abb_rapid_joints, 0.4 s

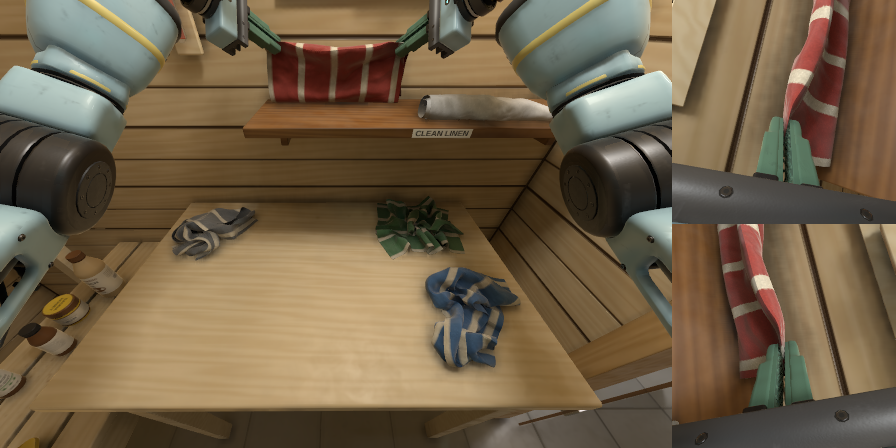R joints 128 9 -29 39 -120 75 -87, 782 -134 1228, 66 54 -52, 62 0 79, 4. L joints 129 7 -29 38 -121 75 -87, 783 124 1233, 66 -55 -51, -61 0 -79, 4. Torso joints 356. Base. Head 0 42. Camera 215 0 1263, 74 0 -67, 0 -100 0
T_ROB_R: MoveAbsJ [127.9,8.9,-29.1,39.1,-119.9,75.4,-86.5], vmax, fine, tool0;
T_ROB_R: g_MoveTo 4.4;
T_ROB_L: MoveAbsJ [128.7,7.5,-28.7,37.7,-120.6,74.6,-87.0], vmax, fine, tool0;
T_ROB_L: g_MoveTo 3.9;
Set_torso [355.8];
Set_base [0.0,0.0,0.0];
Set_head [-0.1,42.0];

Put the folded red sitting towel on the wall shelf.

T_ROB_R: MoveAbsJ [125.9,10.0,-29.3,43.0,-119.9,76.1,-84.8], vmax, fine, tool0;
T_ROB_R: g_MoveTo 0.0;
T_ROB_L: MoveAbsJ [126.1,8.8,-28.9,42.7,-120.7,75.5,-84.8], vmax, fine, tool0;
T_ROB_L: g_MoveTo 0.0;
Set_head [-0.2,41.9];
